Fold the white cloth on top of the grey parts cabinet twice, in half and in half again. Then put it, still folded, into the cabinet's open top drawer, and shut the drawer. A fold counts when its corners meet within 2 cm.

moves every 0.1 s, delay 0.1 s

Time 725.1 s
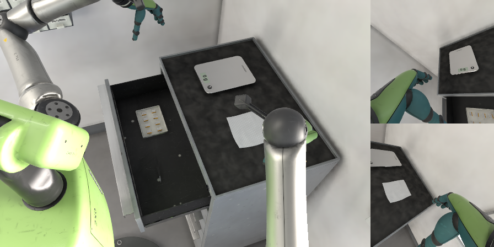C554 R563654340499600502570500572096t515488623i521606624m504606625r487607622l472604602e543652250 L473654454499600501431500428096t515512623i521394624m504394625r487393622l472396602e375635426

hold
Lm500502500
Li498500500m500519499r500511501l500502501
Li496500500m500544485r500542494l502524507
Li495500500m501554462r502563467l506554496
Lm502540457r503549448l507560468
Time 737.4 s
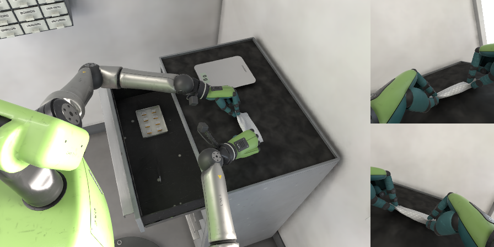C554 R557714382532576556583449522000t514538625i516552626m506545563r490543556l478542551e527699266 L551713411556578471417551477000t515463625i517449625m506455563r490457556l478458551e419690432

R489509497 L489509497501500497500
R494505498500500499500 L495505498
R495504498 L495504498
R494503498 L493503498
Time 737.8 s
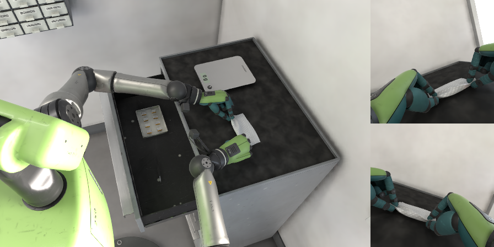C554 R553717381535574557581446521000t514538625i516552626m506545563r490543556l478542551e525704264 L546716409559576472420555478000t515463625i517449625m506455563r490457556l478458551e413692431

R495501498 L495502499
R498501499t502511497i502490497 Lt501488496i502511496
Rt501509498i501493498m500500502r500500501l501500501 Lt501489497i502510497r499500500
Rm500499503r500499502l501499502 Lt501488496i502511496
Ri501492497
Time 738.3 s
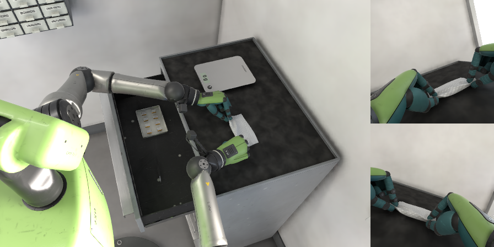C554 R551717380535574557581446521000t514538625i517552626m506545563r490543556l478542551e524705264 L545717409559575472420555478000t515462625i517449626m506455563r490457556l478458551e412693431

Rt501502498i500499499m500499503r500500502l501499502 Lt501495498i500504498m500501503r500501502l500500501
Rt501491499i499512501m500500506r500500502l501498503 Lt500508499i498490500m500501506r500501503l501501502
Rt501484499i498522501m500499507r500499506l500499505 Lt500517500i497477501m500502508r500502508l501502507
Rt501483499i499521499m500500506r500500504 Lt500519500i498479500r500501505l500502504
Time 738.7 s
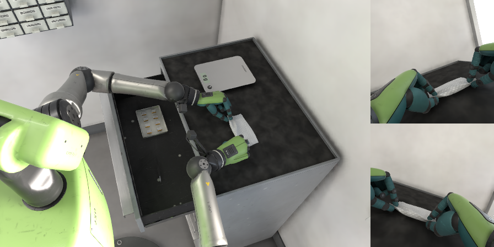C554 R551717380535574557581446521000t514536625i516552626m506543568r490542559l479540554e524705264 L545717409559576472419555478000t515462624i517447626m506456566r490458558l478458552e411693431

Rt500482500r500500503l500500503 Lt499519500i499488499m500500502
Rt499483501i500505499r500500502l500500502 Lt498519501m500500502r500500502l500500502
Rt498483501 Lt498518501m500500502
R499502500t497483501 L499502500t497518501m500500502r500500502
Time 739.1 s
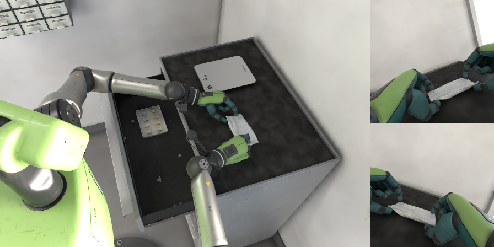C554 R551716380535574557581445521015t517528622i515573625m506543574r490541564l479539558e524705264 L545716409560575472420555478015t517472622i515427625m506457571r490459563l478460557e412692431

R498496498499500501500t497483502r500499501 L497496501499500502500t497519502m500499502r500500502l501500501
R497488495499500502500t497483502e506493498 L495488501499500503500t497518502
R497478488498500505500t497487502e510488493 L495480500499502506500
R498471479497499509500t499498501e513486486 L496475498500504509500t499503500
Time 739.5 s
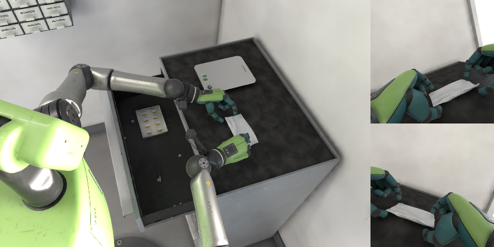C554 R550714379534575557582447522029t515514624i515573626m506543574r490540566l478539559e525703263 L544714409558576471418553477030t515487624i515427625m506457574r490460566l479460559e411690432

R501473467497496510500t501509500e515484471 L498483497503509508500t500491500
R505477458496492510500t501511500e516482456 L501494497506514505500t501488500
R508481455496490510500e514480450 L504498498508516503500
R509483454496490509500t500504500e510479448 L504498497508516502500
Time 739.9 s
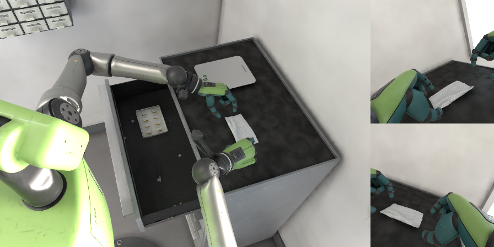C554 R550703366520582554587460529027t515517625i515573626m506543574r490540566l478539559e531697251 L542707408545583468411545490028t514484624i515427625m506456574r490460566l479460559e414677437

R509485453496491508500e506477448 L504498495508517502500t500498500
R508486455497491508500e502477450 L504499495508517502500
R508487459497492508500 L504500495507517502500
R506490465497493507500 L504500495507516502500
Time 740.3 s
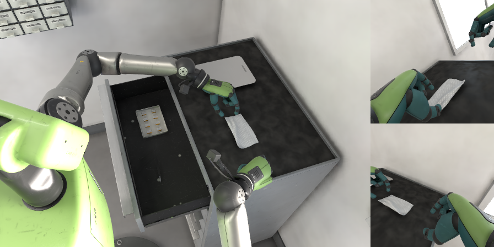C554 R553697346502586552586473543023t515520625i515573626m506543574r490540566l478539559e534687229 L544707406534589469411541518023t515480624i515427625m506456574r490460566l479460559e421679437

R503494480 L505500495508516502500
R502498493 L505500494508516502500
R501501500 L505500494508516503500
L505500493508517503500
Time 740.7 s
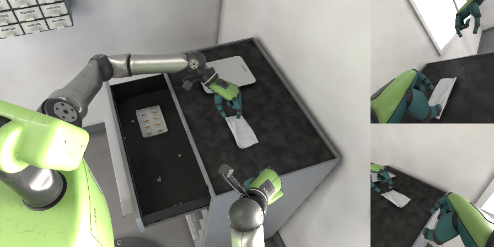C554 R555694336493587549585479549023t515520625i515573626m506543574r490540566l478539559e533683219 L545707403524593472417535544023t515480624i515427625m506456574r490460566l479460559e431683435

L505500493508516502500
R500500500 L505501493508516502500
L505501493508516503500
L505500493508516503500
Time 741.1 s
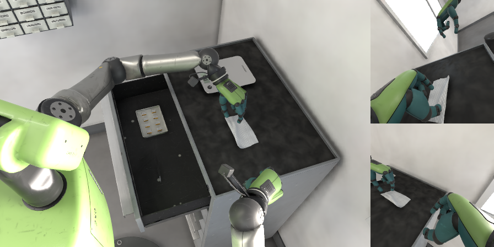C554 R555694336493587549585479549023t515520625i515573626m506543574r490540566l478539559e533683219 L547708400515597479431525567023t515480624i515427625m506456574r490460566l479460559e442683433

L505500493508517502500
L505501493508516502500
L505501493508516503500
L505500493508516503500
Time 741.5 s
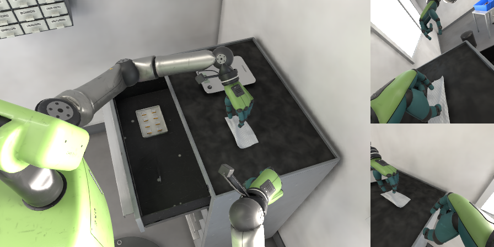C554 R555694336493587549585479549023t515520625i515573626m506543574r490540566l478539559e533683219 L548708397507599488449514585023t515480624i515427625m506456574r490460566l479460559e454682429

L506501493508516502500
L505501493507515502500e522490491
L503500496504509502500
hold
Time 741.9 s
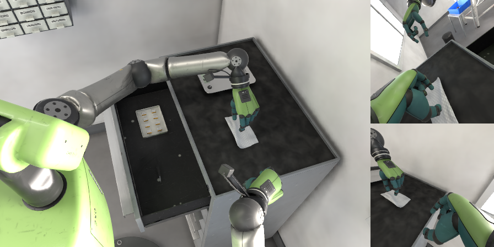C554 R555694336493587549585479549023t515520625i515573626m506543574r490540566l478539559e533683219 L550709394502600499471502596023t515480624i515427625m506456574r490460566l479460559e465678425

hold
hold
Rt515507500i500511500m500500505r500500502
Rt540525493i502535495m498511532r500500517l500499506
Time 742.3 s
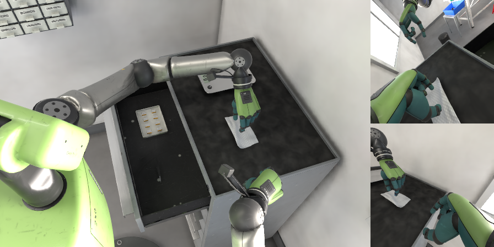C554 R555694336493587549585479549023t516521625i515574626m506543574r490540566l478539559e533683219 L550709394501600500473501596023t515480624i515427625m506456574r490460566l479460559e466678424

Rt550546477i505554483m497554551r496527548l497507530
Rt535560461i508550477m498598528r493578545l487542544
Rt501561455i509531480m500595492r493597514l478575522
Rt488539470i506514488r497574483l485570497
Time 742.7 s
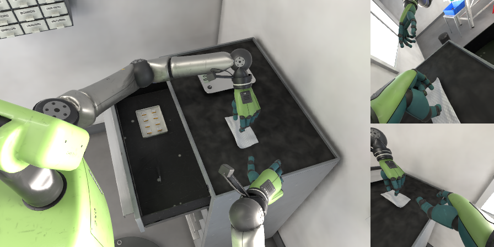C554 R555694336493587549585479549036t572575595i522632607m503620625r484592621l469562602e533683219 L550709394501600500473501596023t515480624i515427625m506456574r490460566l479460559e466678424

Rt488517488m501511492r500523488l495536487
Rt497500502i498492508m500492507r500503497l500512491
Rt497486510i491461525m500451521r501479512l501497502
Rt489472513i491428526m500411499r504431510l506462513
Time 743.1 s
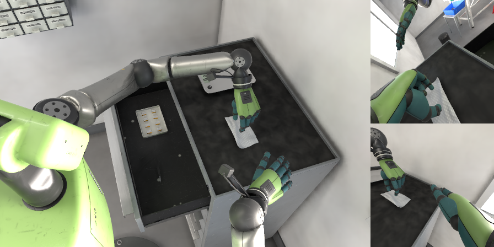C554 R555694336493587549585479549022t559601577i524635606m504642613r483636606l459618590e533683219 L550709394501600500473501596023t515480624i515427625m506456574r490460566l479460559e466678424

Rt478461507i495423513m502413465r506408475l515427495
Rt468456495m503449450r506432450l516434469
Rt476468494i501479497m502485467r503475455l505463461
Rt486483495i500497499l505492476
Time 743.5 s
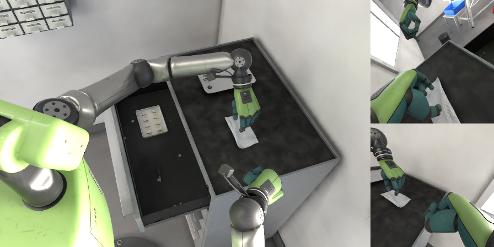C554 R555694336493587549585479549000t531555584i517553626m506545581r490541577l473541577e533683219 L550709394501600500473501596023t515480624i515427625m506456574r490460566l479460559e466678424

Rt494495498i500497499m500500497r500500494l503499492
R500501503i501496499m500500499l501500495 L501500500
R503507515t499499499 L506502501501502500500
R506514530501501499500 L513504502501503500500
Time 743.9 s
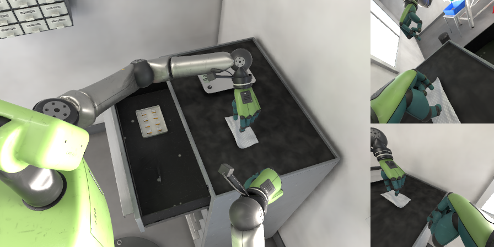C554 R555694337493587549585479549000t522545581i517548625m506544575r490540566l478538561e533683219 L551709394501600500474500596023t515480624i515427625m506456574r490460566l479460559e466678424

R507518540501502498500 L517506503501504500500
R506520546501502498500e503512543 L517507503501504500500
R507521547501502498500e501511544 L516506503501504500500
R508521547502502497500e498512544 L515506503502504500500
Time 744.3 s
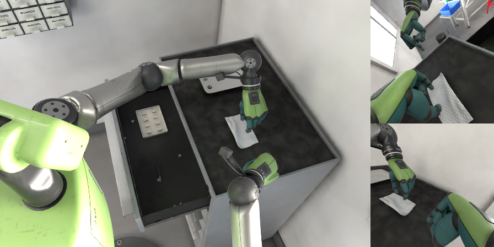C554 R558703356496586550585477547000t522544580i518548625m506544575r490540566l478538560e535688235 L557712396501600501479499598023t515480624i515427625m506456574r490460566l479460559e473676419

R506521542e496511539 L514505502502504500500
R503522536e494510534 L512505501501503500500
R502520528500501499500e494509526 L511505502501502500500
R501516519e495507518 L509504502501502500500
